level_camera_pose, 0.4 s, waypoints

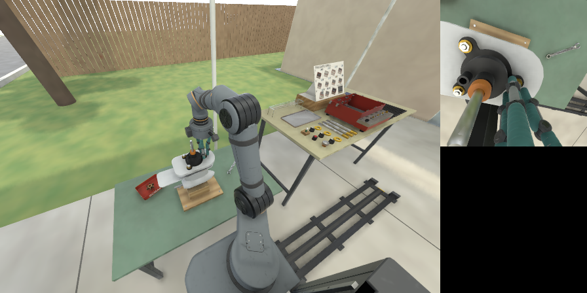R -82 537 539, -1 100 1, 5 -1 100, 21. Base. Camera 864, 0 67 74, 100 0 0
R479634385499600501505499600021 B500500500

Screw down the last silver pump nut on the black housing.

R477634388500600501506499600020
